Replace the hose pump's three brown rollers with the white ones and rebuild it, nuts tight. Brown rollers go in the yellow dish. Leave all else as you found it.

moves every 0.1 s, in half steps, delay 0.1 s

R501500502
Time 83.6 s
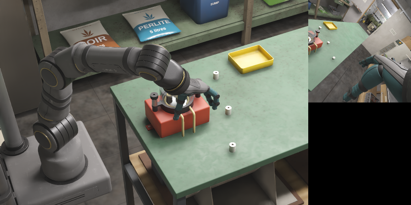C541 R518710480500600500591500541081t513490603i520589604m505590605e436694506

hold
Ri501500500
Rm501500500
Ri502500500m502500500
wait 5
B501503500
B502511500
B504522500
R499498506 B506533501
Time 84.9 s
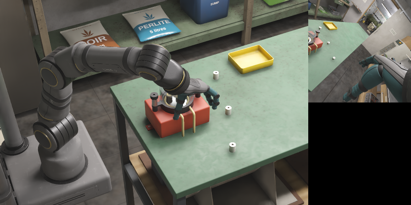C541 R518710482500600500591500541081t513490603i520589604m505590605e435694510

B508543501
B510551501
B511557500
B512562500
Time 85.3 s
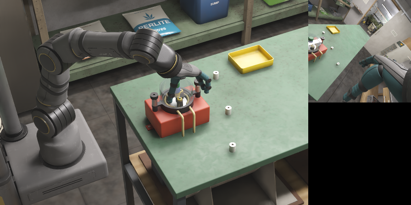C541 R513710502500600500591500541081t513490603i520589604m505590605e430694531

B513565501
B513566501
B512565501
B512561501
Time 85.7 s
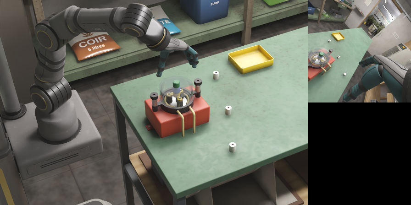C541 R506710534500600500591500541081t513490603i520589604m505590605e423694559

B511556501
B510550500
B508542500
B506532500
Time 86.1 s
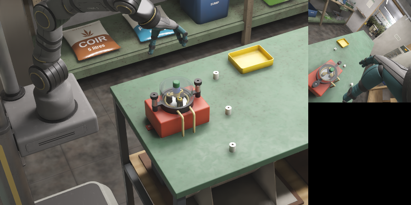C541 R501710554500600500591500541081t513490603i520589604m505590605e418694581

B504522501
B502511500
hold
hold
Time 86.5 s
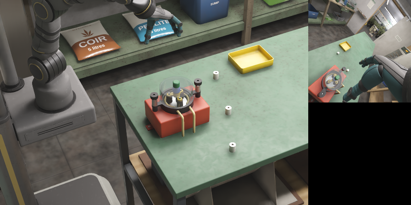C541 R499710562500600500591500542081t513490603i520589604m505590605e416694587

hold
hold
hold
hold
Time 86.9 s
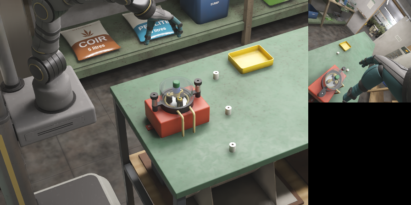C541 R499710561500600500591500542081t513490603i520589604m505590605e416694587

R500500500500508500500t500501500i500497501m500499500
R500502500500516500500t500506501i500491501m500493500
R500504500500528500500t500511501i500486501m500488500
R500508500500536500500t500515501i500488500m500488500
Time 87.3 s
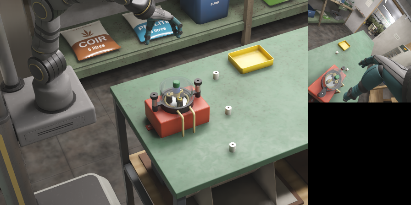C541 R499710561500600500594500535073t513495604i520579606m505583605e415693588

R500514500500544500500t500513500i500490500m500488500
R497518500500548500500t500511500i500489500m500488500
R496524501500552500500t500512500i500489500m500488500
R494530499500552500500t500502500i500501500m500498500
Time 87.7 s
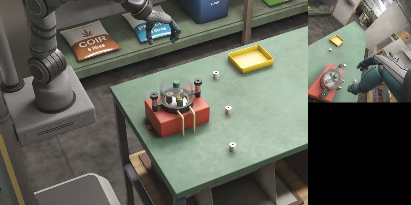C541 R498713561500600501599500510044t513511605i520566606m505568605e409692592

R494534499500552500500t501516498i500495499m500494499
R494538499500550500500t500500499i500497500m500497500
R494542499498550501500t500503500i500495500m500495500
R493546498497552500500t501512498i499493499m500493499
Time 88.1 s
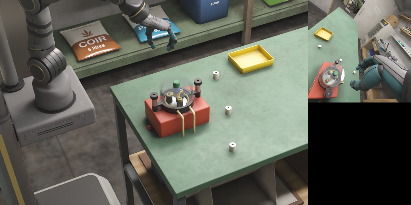C541 R497719561500600501598500481034t513517604i520562605m505563605e403691596

R492550499500552500500t503532489i498485496m500485495
R492552499500552500500t500502500i500498500m500498500
R492552499500550500500t499487503i501506501m500505502
R492552499500548500500t498481505
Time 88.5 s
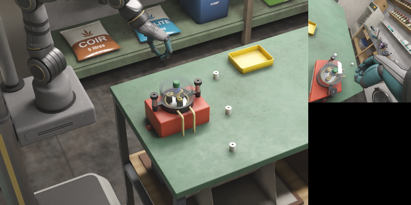C541 R495728561500600500587500451023t513524604i519559605m505559605e400691599

R494544499499542498500
R494538499500536500500m500501500
R496530498500528500500
R497524500500522500500
